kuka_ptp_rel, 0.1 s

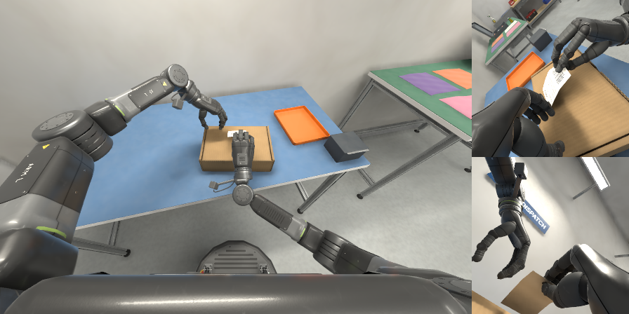R joints 19 13 -57 98 86 57 -83, 506 -6 955, 98 1 -22, 22 3 98, 0, tips 16 42 124, 21 52 126, 4 53 126, -12 50 121, -28 49 109. L joints 82 25 -80 59 -70 69 121, 575 93 941, -1 0 -100, -7 100 0, 42, tips 15 -19 124, 21 -75 125, 4 -75 125, -12 -76 121, -27 -78 110. Torso joints 309. Base. Head 0 52. Camera 82 1 1391, 60 0 -80, 0 -100 0

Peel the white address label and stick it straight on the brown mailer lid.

R: PTP_REL {A1 -0.05, A2 -0.54, A3 0.02, A4 -0.64, A5 -0.36, A6 0.51, A7 0.20}
R: GRIP(0.1)
L: PTP_REL {A1 0.04, A2 -0.10, A3 -0.01, A4 0.05, A5 -0.12, A6 -0.19, A7 0.05}
L: GRIP(42.0)
